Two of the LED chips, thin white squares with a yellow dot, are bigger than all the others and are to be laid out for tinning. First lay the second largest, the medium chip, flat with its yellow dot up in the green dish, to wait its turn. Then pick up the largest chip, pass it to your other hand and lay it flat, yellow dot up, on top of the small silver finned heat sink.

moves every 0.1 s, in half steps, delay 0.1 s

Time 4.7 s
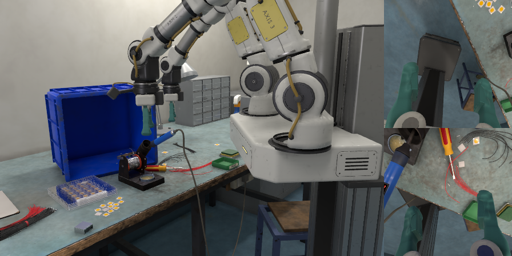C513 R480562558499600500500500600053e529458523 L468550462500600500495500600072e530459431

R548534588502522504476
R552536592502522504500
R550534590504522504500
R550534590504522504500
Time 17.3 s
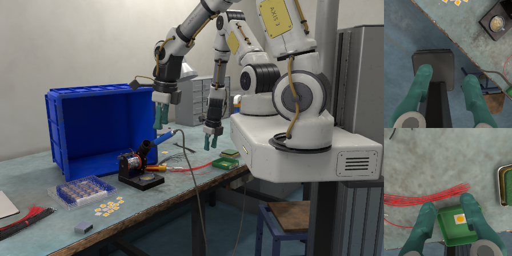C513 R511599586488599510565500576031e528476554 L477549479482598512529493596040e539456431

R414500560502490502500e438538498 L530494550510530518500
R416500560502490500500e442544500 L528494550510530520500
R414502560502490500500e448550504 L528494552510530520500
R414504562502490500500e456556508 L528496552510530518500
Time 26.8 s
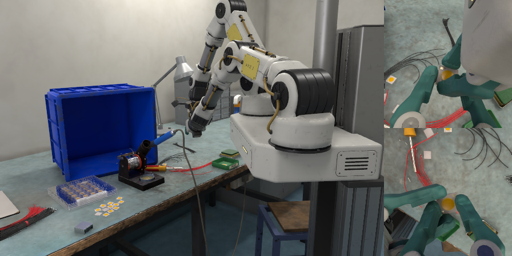C513 R496579579485599496478500598019e532465542 L496579578481549585598500522026e534503481

R500498498500500500511 L502498498500500500496
hold
hold
hold
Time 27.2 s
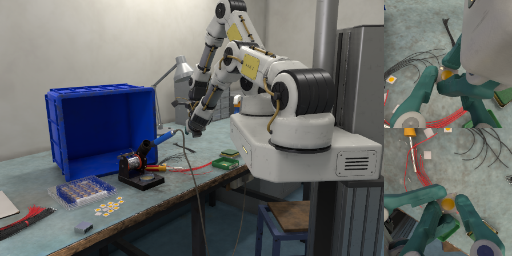C513 R496579579485599496478500598027e532465542 L496579578481549585598500522026e534503481

hold
hold
R502494498 L502500498
R502488500 L502504496
R502482504 L504508490
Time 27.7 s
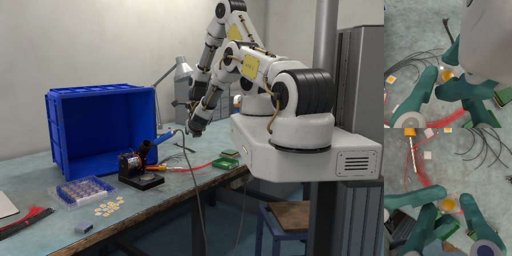C513 R496578579485599496478500598030e532465541 L496579578481549585598500522026e534503481

R498480512 L506510480
R496482520500500502500 L508508470
R496486524500500504500 L508504462
R492484538 L510492458
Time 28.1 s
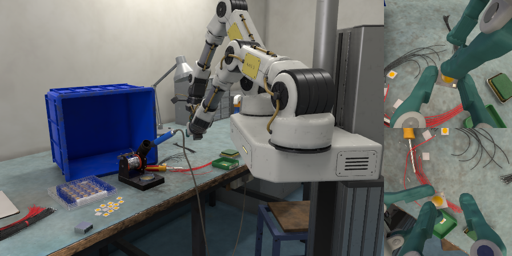C513 R495575582484599496478500598030e533464542 L497581574481549585598500522026e535500481

R488478558 L510478452496498500500e520456490
R486478566 L512462440492496498500
R490482554 L514448424490492498500
R496488530 L514438414490492496500
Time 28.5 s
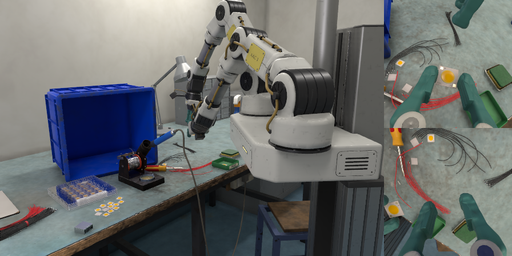C513 R493572594483598496478500598030e532468546 L499576563479552583597500524026e540487476

L512434408488490496500
R500496500 L508436406484488494500
L504436406484484494500
L498436408484482494500
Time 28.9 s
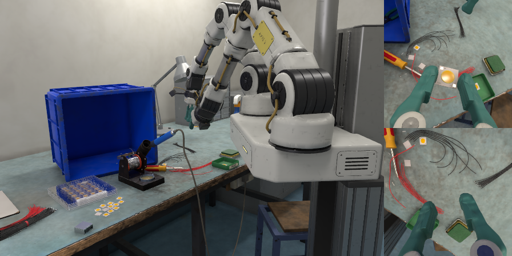C513 R492570596483598496478500598030e532468547 L501563544475559576595500532026e544469462

L494436408482480492500
L486442404482478492500
L478450400484478492500
L468464398486476494500
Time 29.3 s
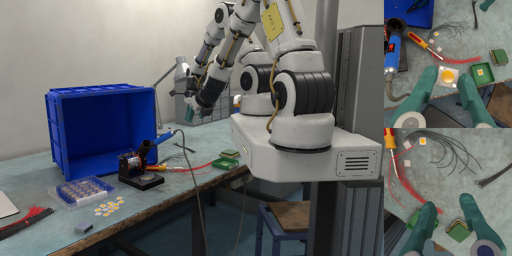C513 R492571596483598496478500598030e532468547 L499551525468569565589499545026e546458443

L456478396488474496500
L446494400492474496500
L438504402496474498500
L434514404498474500500
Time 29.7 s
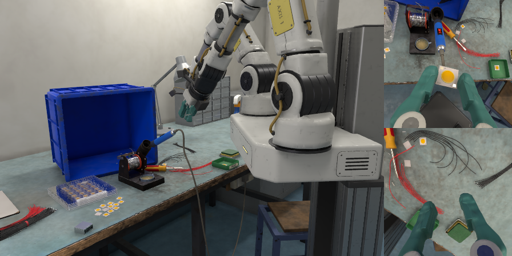C513 R492571596483598496478500598030e532468547 L490548504460574554580500560026e547455432

L432522408498474500500
L430530410498476500500
L430534414500478502500
L428540416502480502500e462514530
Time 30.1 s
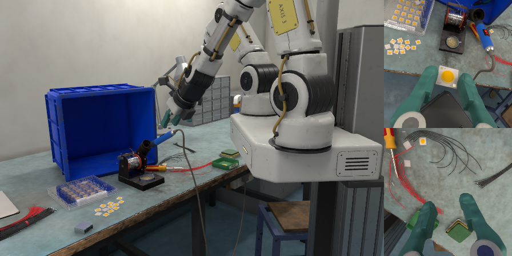C513 R492571596483598496478500598030e532468547 L476553486451574546569500573026e542456433

L430544420502480502500
L430548424500482502500
L430554428500484504500
L432558432502486504500
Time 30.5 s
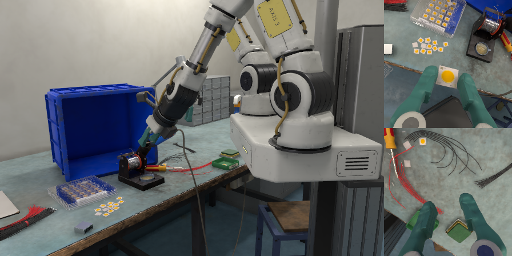C513 R492571596483598496478500598030e532468547 L461563470445573540559500581026e531461440

L432560434502486504500
L432562436502486504500
L432562440502486504500
L432564444502488504500
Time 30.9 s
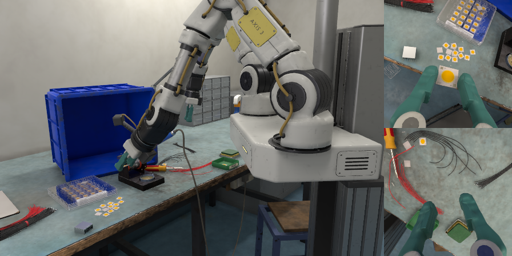C513 R492571596483598496478500598030e532468547 L447576458440572536551500586026e515473445

L430568448502488504500
L432570456502490504500
L440570468500492504500e448582506
L458566480500494502500e460574508
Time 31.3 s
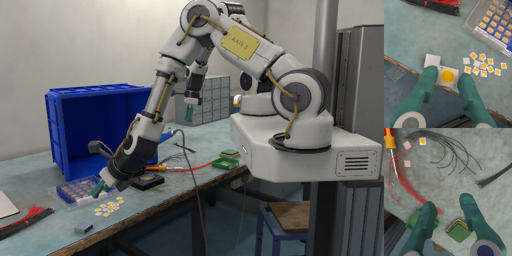C513 R492571596483598496478500598030e532468547 L433591448436570532544500590026e502489445

L478554492
L492534500
L500514502500500502500
hold
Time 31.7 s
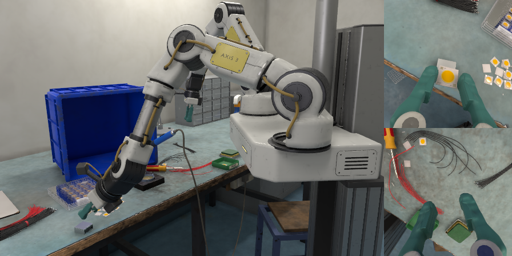C513 R492571596483598496478500598030e532468547 L428601446435570531543500590026e498497446

L502498500
hold
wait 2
L486514506500498500500
L474528512500496500500
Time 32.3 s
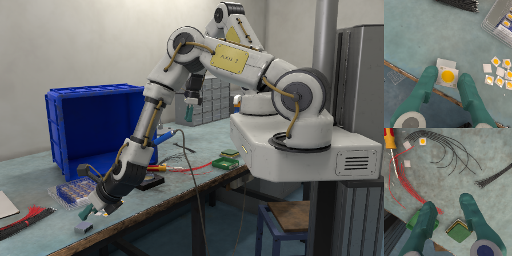C513 R492571596483598496478500598030e532468547 L428601447435569530543500590026e498498446

L480532510500494500500
L494526502
L502518498
L502510498
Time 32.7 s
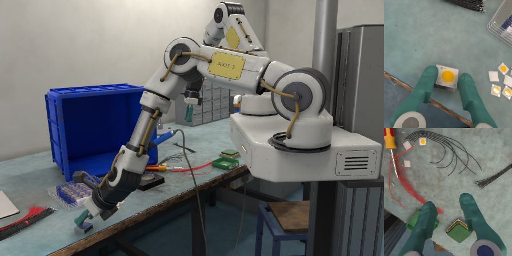C513 R492571596483598496478500598030e532468547 L424608448434570528540500592026e496504447

L502504498
L502502498500498500513
hold
hold
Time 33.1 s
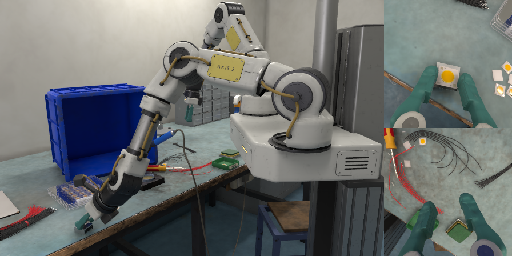C513 R492571596483598496478500598030e532468547 L424609448434570528539500592026e496505447

hold
hold
hold
hold
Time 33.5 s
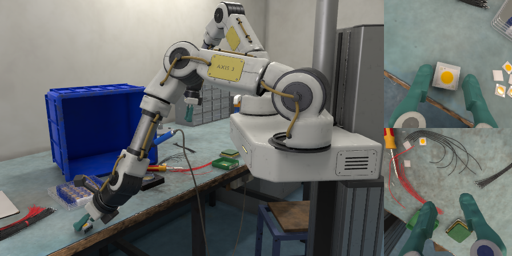C513 R492571596483598496478500598030e532468547 L424609448434570528539500592039e496505447

hold
L504484498
L510466496
L526446488
L542434480
L550432474e530432496
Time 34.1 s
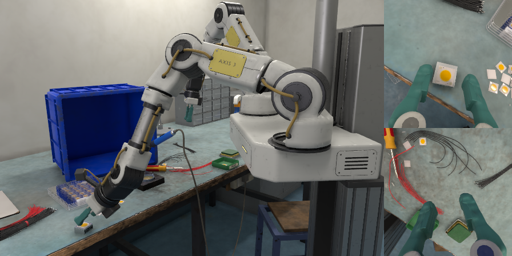C513 R492571596483598496478500598030e532468547 L427601447434570528539500592039e499495446

L550440474e530440494
L534464484e520464496
hold
hold
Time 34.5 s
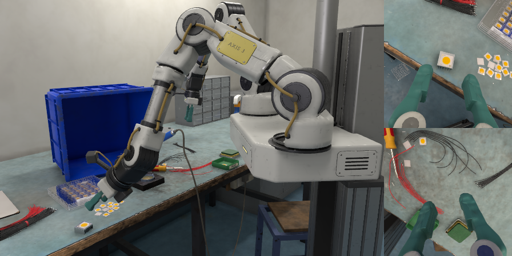C513 R492571596483598496478500598030e532468547 L436591443434569528539500592039e504486446

hold
hold
hold
hold
